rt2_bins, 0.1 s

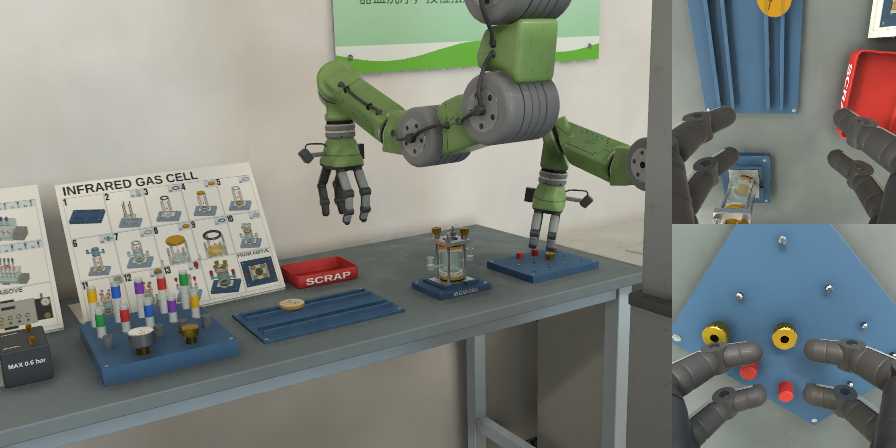R 499 -231 41, 10 10 -99, -69 72 0, 27, tips 18 -22 131, 18 21 131, -18 21 130, -18 -21 130. L 562 232 180, 0 0 -100, 100 -1 0, 74, tips 19 45 146, 18 -45 147, -18 -45 146, -18 45 146. Base. Camera -702 881 467, 87 -44 -21, -46 -89 -5

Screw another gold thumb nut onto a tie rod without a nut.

0 128 129 124 128 128 128 213 128 132 128 128 124 128 128 124 128 128 132 128 128 128 128 128 128 128 105 128 128 128 128 128 128 128 128 128 128 128 128 128 128 128
